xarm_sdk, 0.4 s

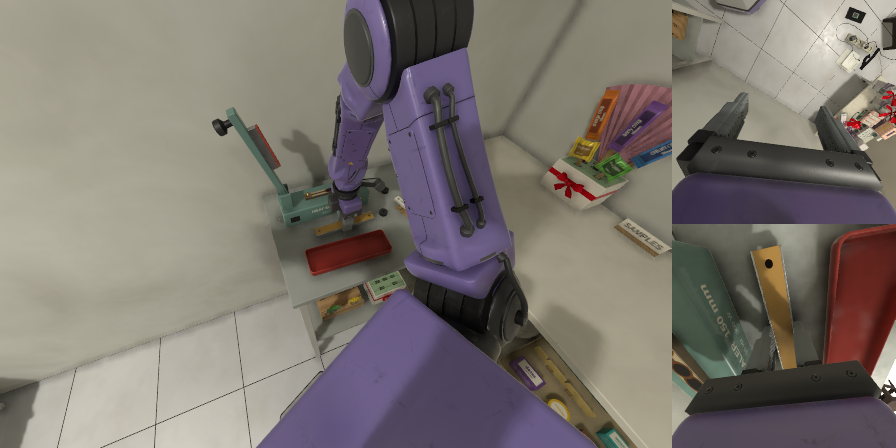R 399 -386 21, 0 0 -100, -92 40 0, 28. L 459 401 302, 0 0 -100, 0 100 0, 94. Head -45 52. Camera 103 -53 582, 43 -43 -79, -71 -71 0
right.set_servo_cartesian([398.8, -386.4, 20.6, 179.9, 0.0, -113.7])
right.set_gripper_position(252)
left.set_servo_cartesian([459.3, 401.0, 301.8, -180.0, 0.0, -180.0])
left.set_gripper_position(850)
head.move(-45.0, 52.1)

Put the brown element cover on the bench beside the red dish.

right.set_servo_cartesian([399.4, -386.8, 15.1, 180.0, 0.0, -113.6])
right.set_gripper_position(178)
left.set_servo_cartesian([459.4, 401.0, 301.7, -180.0, 0.0, -180.0])
head.move(-44.9, 52.1)
